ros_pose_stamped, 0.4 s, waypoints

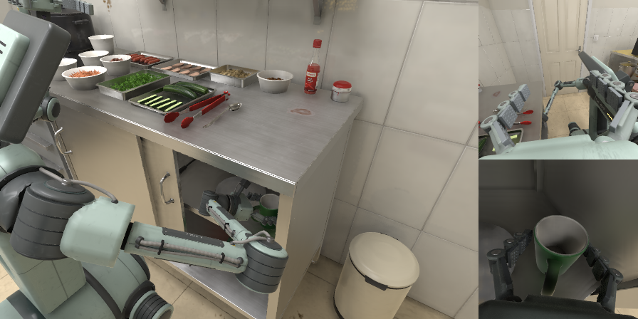R 632 -317 602, 75 -52 -41, -57 -82 0, 100. L 351 112 1208, -13 -99 -7, -98 12 17, 116. Camera -22 -610 1273, 70 46 -55, 55 -83 1
right_pose: {position: {x: 0.6316, y: -0.3174, z: 0.6019}, orientation: {x: 0.801, y: -0.253, z: 0.517, w: 0.163}}
right_gripper: {position: 0.1002}
left_pose: {position: {x: 0.3507, y: 0.1116, z: 1.2084}, orientation: {x: 0.527, y: -0.506, z: 0.403, w: 0.551}}
left_gripper: {position: 0.1160}

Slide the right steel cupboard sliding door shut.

right_pose: {position: {x: 0.5051, y: -0.2256, z: 0.6286}, orientation: {x: 0.827, y: -0.155, z: 0.530, w: 0.102}}
right_gripper: {position: 0.1037}
left_pose: {position: {x: 0.3507, y: 0.1115, z: 1.2086}, orientation: {x: 0.527, y: -0.506, z: 0.403, w: 0.551}}
